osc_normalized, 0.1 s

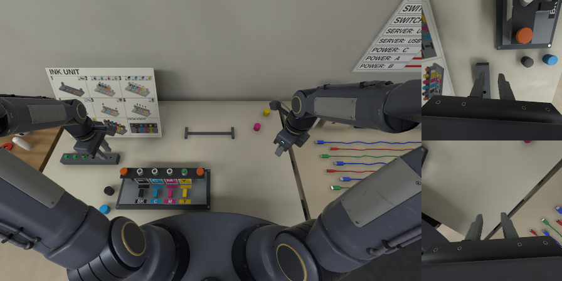R 376 -246 972, 0 0 -100, 68 -73 0, 35. L 390 388 919, -1 0 -100, -99 13 1, 25. Base. Head 0 57. Camera 42 0 1546, 54 0 -84, 0 -100 0

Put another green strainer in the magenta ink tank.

[0.000, 0.000, 0.000, 0.000, 0.000, 0.000, 0.36, 0.031, 0.142, -0.039, 0.011, -0.004, 0.085, 0.54, 0.000, 0.000, 0.000, 0.000, 0.000]
